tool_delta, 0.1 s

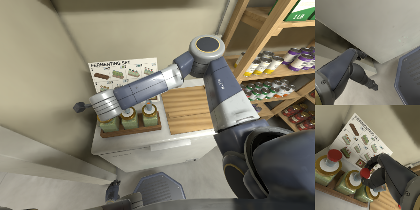R -157 406 329, 2 98 21, -16 -20 97, 32, tips 16 23 124, 23 71 126, 6 70 125, -10 43 56, -22 42 51. L -263 962 1, 0 100 0, 24 0 -97, 96, tips 15 12 123, 21 -106 124, 4 -106 125, -13 -107 122, -28 -104 102. Base. Head -14 52. Camera 1483, 0 79 62, 100 0 0

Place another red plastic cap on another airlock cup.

R500501504515500499485t501512497i499492498m500496499r500500500l500500500 L500500500 B500500500 E500500
